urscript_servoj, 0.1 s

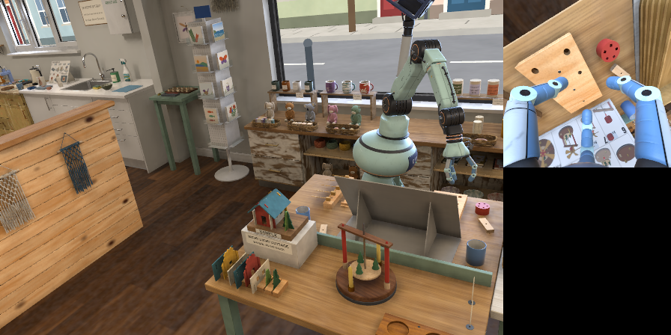R joints 50 27 102 11 27 -2, 358 -450 131, 21 -27 -94, 53 -78 34, 65, tips 0 -40 147, 35 20 147, -35 20 147. Torso joints 282. Base. Camera 604 -2078 987, -56 71 -42, 82 56 -14
servoj([0.8812, 0.4678, 1.7773, 0.1839, 0.4758, -0.0410])
rq_move(139)
set_thumb([0.000, -0.040, 0.147])
set_index([0.035, 0.020, 0.147])
set_middle([-0.035, 0.020, 0.147])
set_torso([0.282])
set_base([0.000, 0.000, 0.0000])

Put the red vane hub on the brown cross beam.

servoj([0.8337, 0.6149, 1.5135, 0.1276, 0.7204, -0.0104])
set_base([0.000, 0.000, 0.0001])
